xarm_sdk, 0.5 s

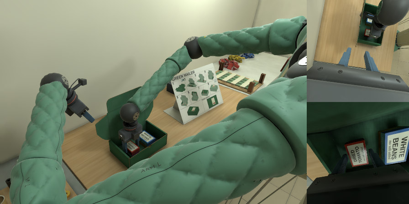R 672 103 45, 0 0 -100, -21 -98 0, 64. L 782 242 266, -7 -47 -88, -98 21 -3, 40. Base. Camera 179 661 770, 47 -71 -53, -83 -56 2
right.set_servo_cartesian([672.4, 102.9, 44.8, 179.9, 0.0, -12.1])
right.set_gripper_position(496)
left.set_servo_cartesian([781.8, 241.9, 266.4, -177.9, -28.3, -103.0])
left.set_gripper_position(312)
base.move(0.0, 0.0, 0.0)

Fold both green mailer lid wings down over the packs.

right.set_servo_cartesian([675.0, 92.6, 176.3, 180.0, -0.1, -12.1])
left.set_servo_cartesian([781.7, 241.5, 266.6, -178.0, -28.3, -103.0])
